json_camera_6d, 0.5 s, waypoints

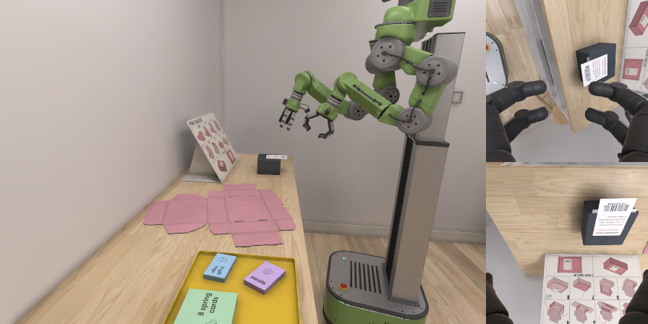R 206 -182 1471, -38 88 28, -9 26 -96, 126, tips 18 -101 127, 18 102 129, -18 102 129, -18 -102 129. L 319 -127 1295, -45 81 39, -83 -54 17, 46, tips 18 31 131, 18 -31 131, -18 -31 131, -18 31 131. Base. Camera 418, 1 -96 -26
{"right": {"position": [0.206, -0.182, 1.471], "rotation": [0.919, 0.394, 0.018, -0.094, 0.262, -0.960], "gripper": 0.126, "thumb": [0.018, -0.101, 0.127], "index": [0.018, 0.102, 0.129], "middle": [-0.018, 0.102, 0.129], "ring": [-0.018, -0.102, 0.129]}, "left": {"position": [0.319, -0.127, 1.295], "rotation": [-0.347, 0.244, -0.905, -0.825, -0.538, 0.171], "gripper": 0.046, "thumb": [0.018, 0.031, 0.131], "index": [0.018, -0.031, 0.131], "middle": [-0.018, -0.031, 0.131], "ring": [-0.018, 0.031, 0.131]}, "base": [0.000, 0.000, 0.000]}

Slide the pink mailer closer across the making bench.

{"right": {"position": [0.206, -0.099, 1.494], "rotation": [0.920, 0.392, 0.017, -0.095, 0.263, -0.960], "gripper": 0.126, "thumb": [0.018, -0.101, 0.127], "index": [0.018, 0.103, 0.129], "middle": [-0.018, 0.103, 0.129], "ring": [-0.018, -0.103, 0.129]}, "left": {"position": [0.318, -0.043, 1.318], "rotation": [-0.347, 0.245, -0.905, -0.825, -0.538, 0.171], "gripper": 0.046, "thumb": [0.018, 0.031, 0.131], "index": [0.018, -0.030, 0.130], "middle": [-0.018, -0.030, 0.130], "ring": [-0.018, 0.030, 0.130]}, "base": [0.000, 0.000, 0.000]}
